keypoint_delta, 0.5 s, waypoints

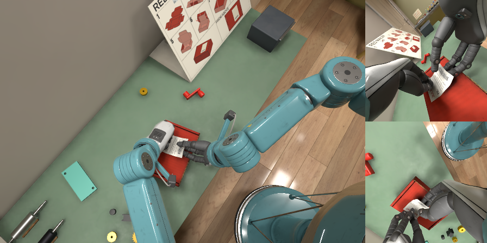R 2 685 150, -84 44 32, 37 89 -26, 14, tips 15 32 124, 21 61 125, 4 62 125. L -50 704 175, 1 100 6, -36 6 -93, 0, tips 12 -45 122, 22 -48 125, 4 -51 124. Base. Camera 770, 0 95 32, 100 0 0

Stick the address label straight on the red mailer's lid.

R508497497498496501502504499t499500500i500500500m500499501 L501510501499499495499500495t505479490i498514493m501506497 B500500500
